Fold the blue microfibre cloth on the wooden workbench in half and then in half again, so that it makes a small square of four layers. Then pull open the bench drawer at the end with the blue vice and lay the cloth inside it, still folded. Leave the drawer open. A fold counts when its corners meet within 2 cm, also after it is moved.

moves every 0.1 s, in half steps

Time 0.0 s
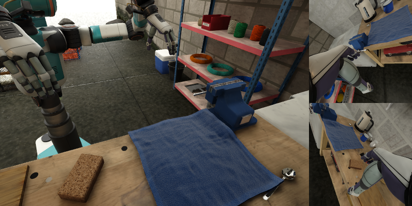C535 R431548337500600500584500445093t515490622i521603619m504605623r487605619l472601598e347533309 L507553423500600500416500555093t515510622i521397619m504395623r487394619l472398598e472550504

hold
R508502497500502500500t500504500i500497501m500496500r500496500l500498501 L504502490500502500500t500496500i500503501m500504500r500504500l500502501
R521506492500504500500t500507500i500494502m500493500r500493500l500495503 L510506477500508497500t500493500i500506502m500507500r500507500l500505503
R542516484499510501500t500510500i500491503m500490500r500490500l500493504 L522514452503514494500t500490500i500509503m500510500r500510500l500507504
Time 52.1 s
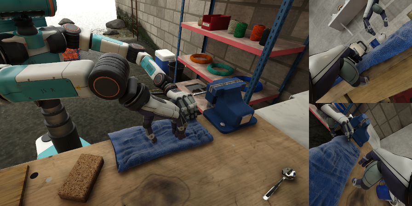C535 R508581327514597483592493538049t515516622i521580623m504579623r487579620l473581607e400545332 L530601368530567432472574561056t515488622i521417623m504417623r488417620l472415606e473579487

L507500480
L504500490
L501498499
hold
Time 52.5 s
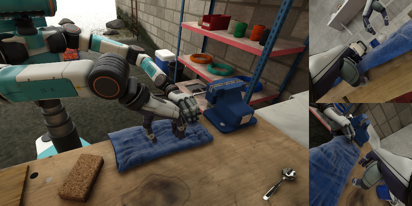C535 R508581328514597483592493538049t515516622i521580623m504579623r487579620l473581607e400545332 L531601365530567432472574561056t515488622i521417623m504417623r488417620l472415606e473580484

hold
hold
L500492503t500499500i500503500m500501500r500501500l500501500
L500484503t500495500i500506500m500504500r500504500l500504501
L499482504i500506500m500505500r500505500
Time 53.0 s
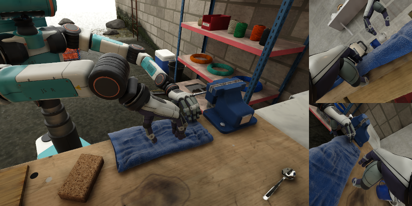C535 R508581328514597483592493538049t515516622i521580623m504579623r487579620l473581607e400545332 L532600365530567432472574561053t515487622i521420623m504418623r488418620l472416606e474578484

L497484503i500506500m500505500r500505500l500501500
L497484503i500505500m500505500r500505500l500503501
L497482506t500499500i500505500m500505500r500505500
L497482506t500499500i500504500m500505500r500505500l500501500
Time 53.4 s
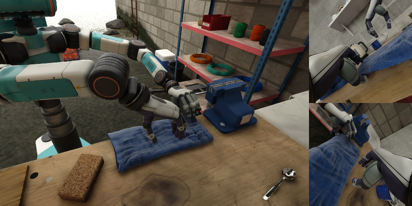C535 R508581328514597483592493538049t515516622i521580623m504579623r487579620l473581607e400545332 L531596366530567432472574561042t515483622i521426623m504424623r488424620l472420607e475573486

L497484503t500498500i500504500m500504500r500506500l500503500
L497484500t500497500i500504500m500504500r500506500l500505501e503484503
L500482500t500495500i500504500m500504500r500506500l500504501e503484500
L501484499t500495500i500504500m500504500r500506500l500503501e503484497
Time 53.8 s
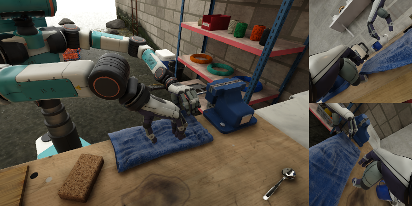C535 R508581328514597483592493538049t515516622i521580623m504579623r487579620l473581607e400545332 L531593366530567432472574561035t515480622i521431623m504429623r488431620l472424608e476568486

L501486496t500495500i500504500m500504500r500506500l500505500e503486497
L500494497t500495500i500504500m500504500r500506500e501494499
L499500501t500495500i500504500m500504500r500506500l500505500e499498504
L497502506t500494499i500504499m500504500r500506500l500506500e499504504
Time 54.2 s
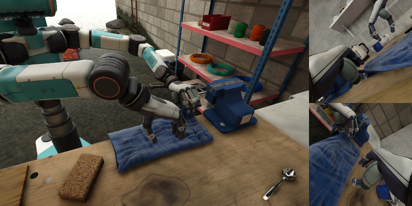C535 R508581328514597483592493538049t515516622i521580623m504579623r487579620l473581607e400545332 L531591366530567432472574561024t515474622i521436623m504434623r488438620l472429608e476567486

L497504506t500494499i500505499m500504500r500506500l500506500e499506504
L497504503t500495500m500504500r500506500l500506500e499504504
L497502503t500496500i500501500m500504500r500506500l501505500e497502506
Lt500496500m500504500r500506500l501505500e499502501
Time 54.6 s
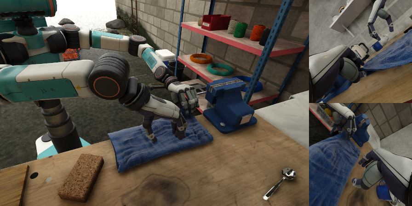C535 R508581328514597483592493538049t515516622i521580623m504579623r487579620l473581607e400545332 L531592367530567432472574561014t515469622i521440622m504439623r488445620l472436608e476567487

Lt499495500m500504500r500506500l500504500
Li500501500m500504500r500505500l500505500
Lt500495500m500505500l500505500
Lt500495500m500505500
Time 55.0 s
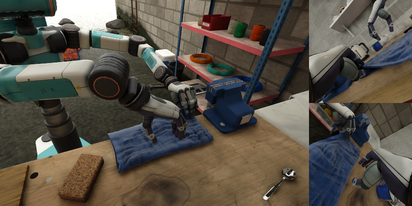C535 R508581328514597483592493538049t515516622i521580623m504579623r487579620l473581607e400545332 L531593367530567432472574561006t515464622i521441622m504444623r488452620l472442608e476568487

Lt500495500i500503499m500505500l500505499
Lt500495500i500504499m500505500l500505499
Lt500495500m500505500
Lt500494500i500498501m500506500l500504499
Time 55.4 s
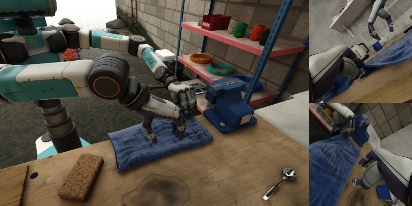C535 R508581328514597483592493538049t515516622i521580623m504579623r487579620l473581607e400545332 L531593367530567432472574561000t515461623i521443621m504448624r488452620l472448607e476568487

Lt500493499i500498500
Lt500497499i500502500
Lt500497498i500502499
Li500499500
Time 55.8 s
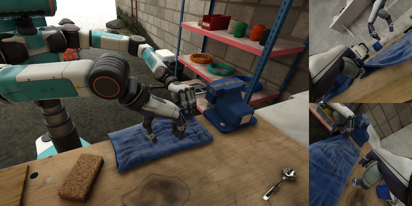C535 R508581328514597483592493538049t515516622i521580623m504579623r487579620l473581607e400545332 L531593367530567432472574561000t515461624i521443622m503449625r488452620l472450606e476568487

Li500499500
Li500503499m501503498
hold
Li500498501
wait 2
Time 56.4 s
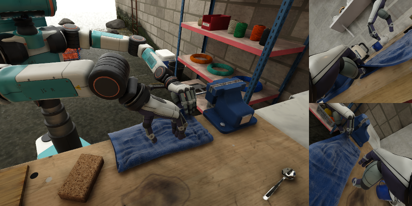C535 R508581328514597483592493538049t515516622i521580623m504579623r487579620l473581607e400545332 L531593367530567432472574561001t516461623i521441622m504449625r488452620l472450606e476568487

Li500502500
Li500504499
Li500505499
Li500504499
Li500504499
Li500505499
hold
Li500505498
Lt499497499i499506498
Li499505498
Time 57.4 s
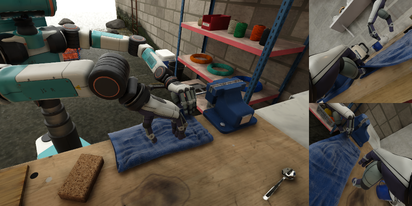C535 R508581328514597483592493538049t515516622i521580623m504579623r487579620l473581607e400545332 L531593367530567432472574561000t515462623i521446621m504449624r488452620l472450606e476568487

Li499502500
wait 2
Li500504499
hold
Li500505499
Lt500493497i500502499m500504498
Lt502478490i499510496m501509496
Lt505465480i498517492m501513493
Lt506459474i498521490m502515492
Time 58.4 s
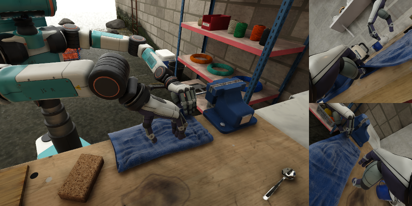C535 R508581328514597483592493538049t515516622i521580623m504579623r487579620l473581607e400545332 L531593367530567432472574561000t516461623i522447620m505450624r488452620l472450606e476568487

hold
L499496499i498521490
L500486492503498500500
L499474483506498500500m502514492
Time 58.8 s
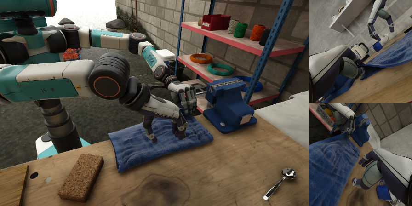C535 R508581328514597483592493538049t515516622i521580623m504579623r487579620l473581607e400545332 L531592366531567433472574561000t515459622i521447621m503451624r488452620l472450606e477564486

L502466477507496498500
L503468473507494498500
L504468469507494498500
L505474464508496500500
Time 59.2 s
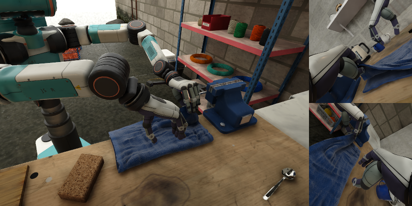C535 R508581328514597483592493538049t515516622i521580623m504579623r487579620l473581607e400545332 L532584359534571438470571564000t515459622i521447621m504450624r488452620l472450606e478548478

L506478460508496500500
L505480461507496498500
L504482466507496498500
L503488476
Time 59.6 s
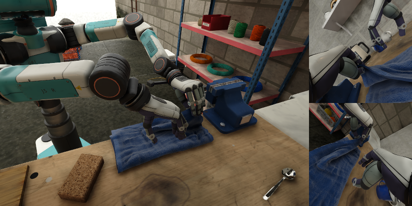C535 R508581328514597483592493538049t515516622i521580623m504579623r487579620l473581607e400545332 L533580351536574443469567567000t515459622i521447621m504450624r488452620l472450606e476538467

L501492490501498499500
hold
L497500497
hold
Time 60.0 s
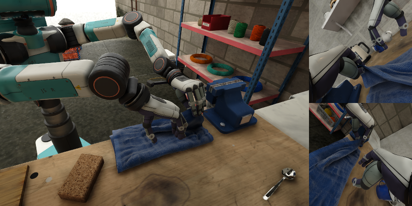C535 R508581328514597483592493538049t515516622i521580623m504579623r487579620l473581607e400545332 L533580351537574443469567567000t515459622i521447621m504450624r488452620l472450606e476537464

hold
hold
hold
R504498504501502499500t500505500i500501500m500496500r500496500l500497501 L500508508504502501500
R513498509503508494500t500506500i500499500m500495500r500495500l500495501 L502516518506502503500
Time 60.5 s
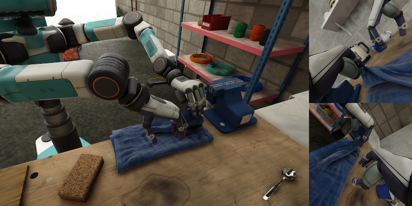C535 R508581327515597483593492537048t515516622i521580623m504578623r487579620l473580607e400545332 L533581351536575444469566568000t516459622i521447621m504450624r488452620l472450606e476537465

R523500513507514490500t500506500m500495500r500495500 L504522522504502504500
R530500514511518485500t500504500m500495500r500494500l500495501 L503524521506502505500
R535502515510522482500t500504500m500495500r500494500l500495500 L503524521507504504500
R536504517510524482500t500504500m500495500r500494500l500495500 L501520520507504504500
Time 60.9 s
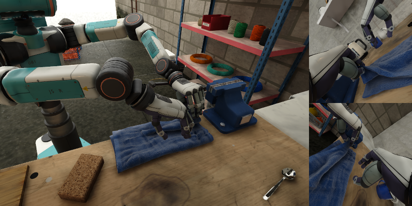C535 R515581330523597487595481523038t515522622i521579623m504572623r487572620l473574608e401546333 L534586355532578447469562572000t516459622i521447621m504451624r488452620l472450606e477540468

R535506518510524482500t500504500m500495500r500494500l500496500 L502520518504502504500
R535506518512524481500t500505500m500495500r500494500l500494500 L502518515504502504500
R535508518512524481500t500505500m500495500r500494500l500494500 L499516516
R534508520512524481500t500505500m500495500r500494500l500495500 L498514514503502503500
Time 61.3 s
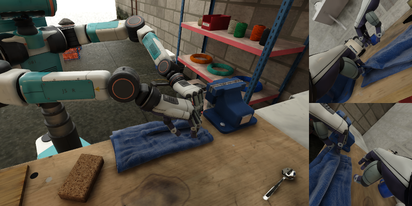C535 R524583334533594490594467503029t515528622i521579623m504566623r487564620l472567608e403548336 L534591359529581449468559575000t516459622i521447621m504451624r488452620l472450606e477542471

R532508521512524481500t500505500i500504500m500495500r500494500l500495500e515500519 L498514514506502503500
R534510519510524482500t500505500m500495500r500494500l500496500 L501514511
R534510522510522482500t499505500i500504500m500495500r500494500l500496500 L500508506501502501500
R531512522510520482500t499505500i500504500m500495500r500494500l500496500 L500502503
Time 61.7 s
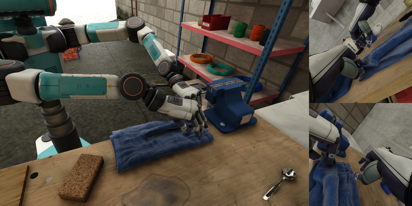C535 R531585338543590491589456485023t516533622i521582623m504560623r487558620l472562608e407550341 L534594361528583451468556576000t516459622i521447621m504451624r488452620l472450606e477544472

R524506516508516485500t500504500m500494500r500494500l500496500
R513502509505510491500t500505500i500503500m500494500l500496500
R504500501503506497500t500505500i500503500m500495500l500495499
Rt500505500i500503500l500496499
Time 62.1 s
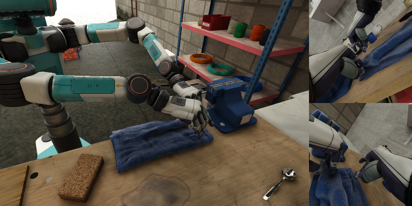C535 R536586341550586491582450474015t515539622i521586623m504553623r487551620l472557607e410553344 L534594362527583451468556577000t516459622i521447621m504451624r488452620l472450606e478544472

Rt500505500
Rt500504498i500498500m500498499r500513500l500511501
Rt502515492i500490500m500495497r500512500
Rt500501500i500498500m500499500r500498499l501501500
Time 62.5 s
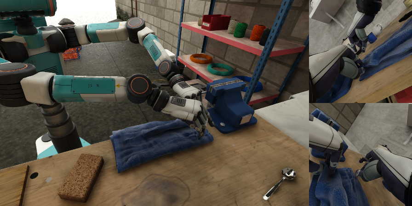C535 R536587341550586491582450474008t516545621i521585623m504551623r487560620l472562608e410553344 L534594362527583451468556577000t516459622i521447621m504451624r488452620l472450606e478544472

R497498500i500498500r500493499
Ri500497500r500494500l500494500
Ri500496500r501497500l500497500
hold
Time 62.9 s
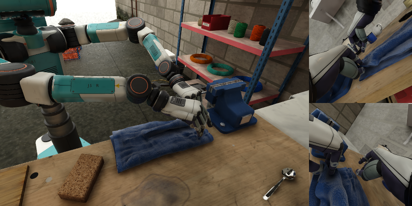C535 R535587341550586491582450474005t516545622i521580623m504551623r487554620l472557608e410553344 L534594362527583451468556577000t516459622i521447621m504451624r488452620l472450606e478544472

Rt499499500i500497500r500498500l500496499
Ri500497500
Ri500496500
Ri500495500l500501500
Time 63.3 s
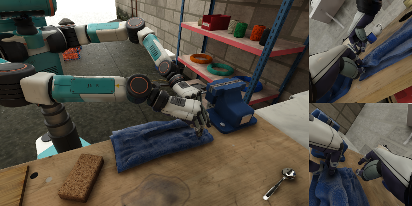C535 R535587341550586491582450473003t516545622i521576623m504551623r487552620l472553607e410553344 L534594361527583451468556577000t516459622i521447621m504451624r488452620l472450606e478544472

R497500500i500494500
R493508505i500493500 L499500501
R488518508i500493500 L499502501
R485524508i500493500 L499502501
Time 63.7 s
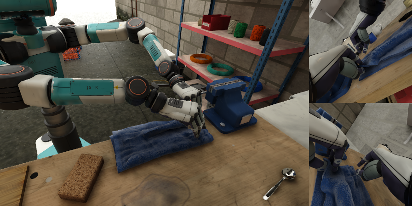C535 R534589342550586491582450474000t516545622i521568623m504551623r487552620l472555607e408554342 L534595362527583451468556577000t516459622i521447621m504451624r488452620l472450606e478544472

R488524508i500493500l500505501 L500502503
R492522506i500493499 L499502504
R496520502i500494499
R499510501i500496499
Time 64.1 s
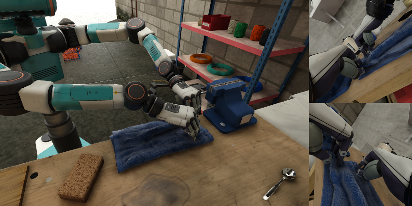C535 R532594344550586491582450474000t516545622i521560622m504551623r487552620l472560608e407557341 L534595363527583451468556577000t516459622i521447621m504451624r488452620l472450606e478545473

L500500500
R499500499 L499500499
hold
R497498500i500501500
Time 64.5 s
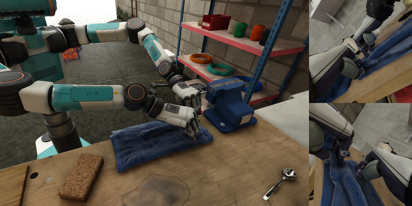C535 R532594343550586491582450473000t516545622i521559622m504551623r487552620l472560608e407558341 L534595362527583451469556577000t516459622i521447621m504451624r488452620l472450606e478545473

hold
L500500500
R500498503i500501501 L500504503
Rt500508496m500498498l500499500 L499506501
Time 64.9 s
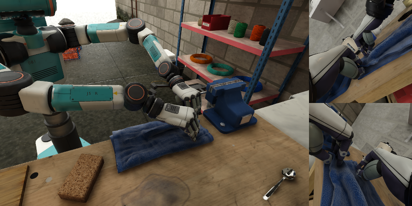C535 R532594343550586491582450473000t516545622i521560622m504551623r487552620l472560608e407558341 L534596362527583451468556577000t516459622i521447621m504450624r488452620l472450606e478545473

Rt502522488i500492498m500493496l501498500 L499506501
Rt505532478i499483494m501490494l501497500 L500506500
Rt503523486i499487496m501492496 L500506500
R500500500t501512494i499491498m500497499
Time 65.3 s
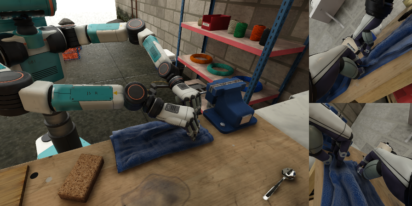C535 R532594343550586491582450474000t517554617i520561622m505547621r487552620l473557608e407558341 L534596362527583451469556576000t516459622i521447621m504450624r488452620l472450606e478546473

Rt499502498i500497499m499500500
Rt498493502i501502500m499503501
Ri501501500m500503501
hold
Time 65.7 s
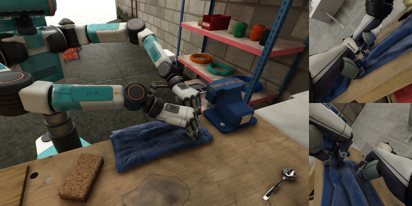C535 R532594343550586491582450474000t517550618i521563623m504548621r487552620l473557607e407558341 L534596362527583451468556576000t516459622i521447621m504450624r488452620l472450606e478546473

hold
R500500500 L499508501
hold
R500500500t498490503i500501500m500504502l499499500
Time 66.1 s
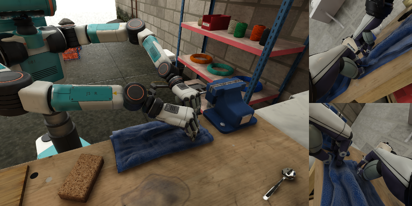C535 R532594343550586491582450473000t517550618i521563623m504548621r487552620l473557607e407558341 L534596362527582450469556576000t516459622i521446621m504450624r488452620l472450606e478546473

R500502500t498492503i500498500l499497499 L499508499
R501502501 L500508500
Rt498498502i500497500m500499501r500498500l500496499
Ri500497499m500496500r500496500l500501500
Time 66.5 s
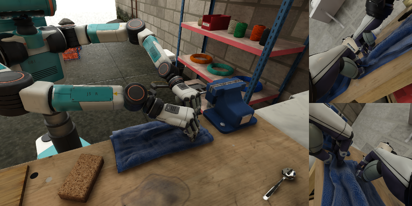C535 R532595343550586491582450474000t515543621i521561622m504550623r487551620l472553606e407558341 L534596362527582450468556576000t516459622i521446621m504450624r488452620l472450606e478546473

Rt499501501i500496499
R499500499t499503500 L499508499
R499502499t500504500i500501500
R501504496t500505500l500501501
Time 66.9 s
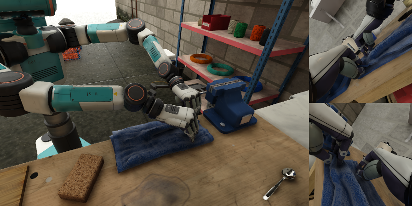C535 R532595343550586491582450474000t516544622i521559622m504549624r487548620l472555607e407558341 L534596362527582450468556576000t516459622i521446621m504450624r488452620l472450606e478546473

R504502490 L500508500
R506500487
R508500483i500502501l501497499
R509500484t501515493i499498500m500494497r500503500
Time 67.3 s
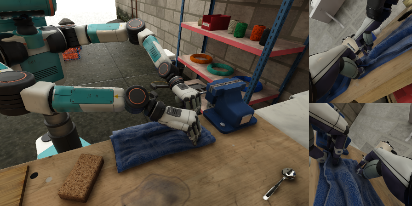C535 R534595340550586491582450474000t516546623i521561622m504550624r487548620l472554607e408558342 L534596362527582450468556576000t516459622i521446621m504450624r488452620l472450606e478546473

R509500484t503529483i499489497m501489495
R508500485t505537473i499481493m501486492r500502500l500499500
R508498485t505532476m502490494l500499500
R505498488t505528479
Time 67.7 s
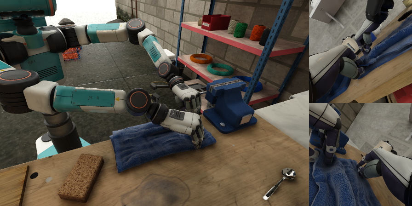C535 R535595337550586491582450474000t515557618i523562623m505542620r487550620l473553607e410558344 L534596362527582450468556576000t516459622i521446621m504450624r488452620l472450606e478546473

Rl500499500
hold
Rm501495497
hold
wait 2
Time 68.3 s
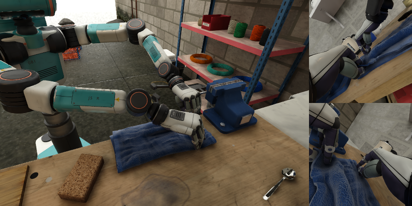C535 R535595337550586491582450474000t515557618i523562622m505542620r487550620l472552607e410558345 L534596362527582450469556576000t516459622i521446621m504450624r488452620l472450606e478546473

R503502500
hold
hold
hold
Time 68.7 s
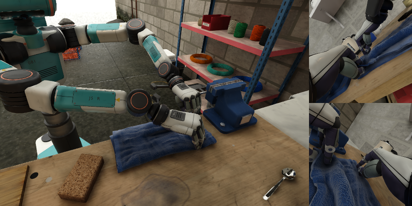C535 R536595337550586491582450474000t515557618i523562622m505542620r487550620l472552607e410558345 L534596362527582450468556576000t516459622i521446621m504450624r488452620l472450606e478546473

R499488501
R497478506
R494476516
R489480527
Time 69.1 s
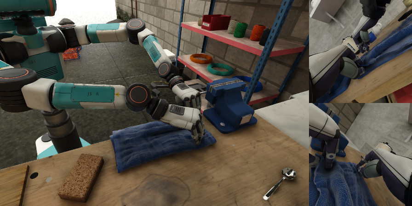C535 R535591340550586491582450474000t515557618i523562622m505542620r487550620l472552607e409557344 L534596362527582450468556576000t516459622i521446621m504450624r488452620l472450606e478546473

R486490530
R484504526
R488516519t504516487i497485495m500501498r500501500l500502500e495502490 L499510499
R493520510t502508492i498490497m500503499
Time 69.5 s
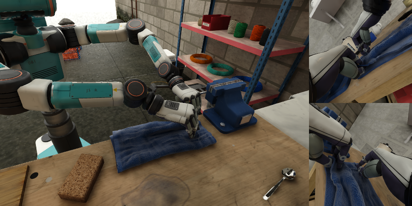C535 R532593345550586490582450473000t515557618i522562623m504543620r487551620l473553607e407556341 L534596362527582450469556576000t516459622i521446621m504450624r488452620l472450606e478546473

R499520504t501500497i499495499m499505500
R500520503t499492502i500500501m499507503
R500512503t499492502i500501500
R500504503t499497502m499502503r500499500l500498500 L499510501
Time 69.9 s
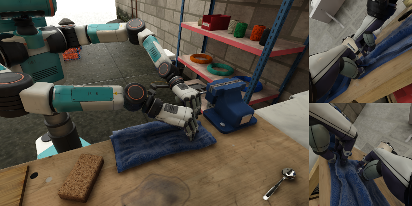C535 R532596345550586491582450473000t516551618i522563623m504546620r487551620l472554607e407558341 L534596362527582450469556576000t516459622i521446621m504450624r488452620l472450606e478546473

Rt500511495i499492498m500497500
Rt503525486i499484495m501492497
Rt504530480i499480493m501491496r500499500
R500502500m501492496 L500512500
